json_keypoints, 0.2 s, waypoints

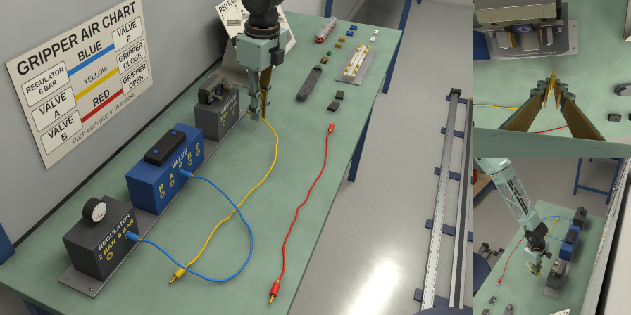R 412 -702 77, 0 0 -100, -90 -45 0, 13. Base. Camera 916 181 750, -34 -69 -64, -90 44 0
{"arm": {"points": [411.8, -701.6, 196.9, 426.3, -694.6, 76.9, 396.9, -709.2, 77.0]}, "base": [0.0, 0.0, 0.000]}

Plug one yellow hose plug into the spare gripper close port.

{"arm": {"points": [418.5, -710.5, 193.9, 427.5, -705.6, 74.0, 411.0, -716.9, 73.9]}}
